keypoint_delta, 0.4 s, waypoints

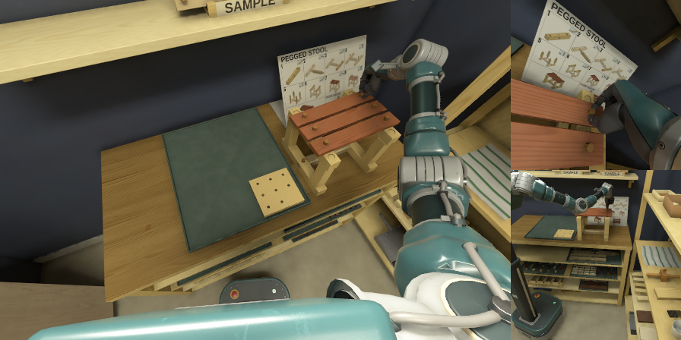R 380 487 610, -1 100 5, -15 -5 99, 4, tips 15 33 124, 16 58 125, 7 45 62, -10 43 56, -22 42 51. Base. Head -4 59. Camera 1585, 0 86 51, 100 0 0

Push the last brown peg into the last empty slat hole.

R500501499501500498500499506t500497500i499502499m500500500r500500500l501499500 B500500500 E498499
